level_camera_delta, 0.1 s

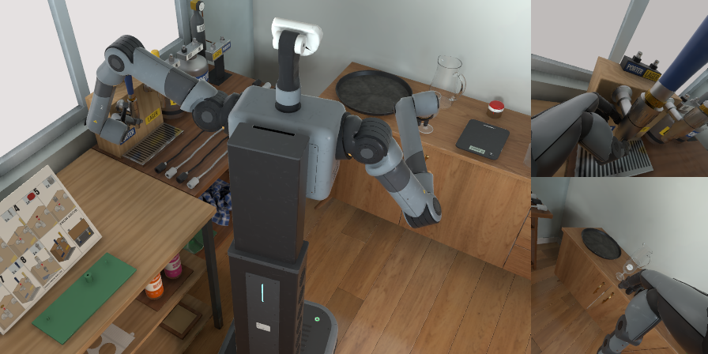R 509 1184 1491, 0 100 0, 32 0 95, 96, tips 17 -13 122, 29 106 123, 6 107 125, -18 107 121. L -489 1212 1604, 52 50 69, 84 -16 -52, 10, tips 16 -27 123, 25 -62 124, 6 -44 71, -13 -40 63. Base. Camera 1395, 0 68 73, 100 1 0

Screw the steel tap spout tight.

R500500500 L501499501501478500490t502487497i499513496m500500498r500500498 B500500500
